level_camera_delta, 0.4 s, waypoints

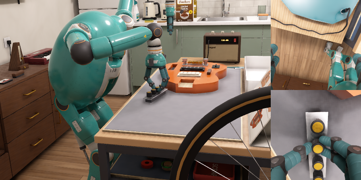R 73 416 1395, 3 100 -2, 87 -4 -49, 10, tips 0 -13 145, 12 14 146, -12 15 146. L 204 280 2151, 0 100 0, -8 0 -100, 126, tips 0 75 145, 12 -74 147, -12 -74 147. Base. Camera 1324, -1 29 96, 100 4 0

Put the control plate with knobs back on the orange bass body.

R499495500500500500490t500515493i500487495m500487495 L500500500 B500500500
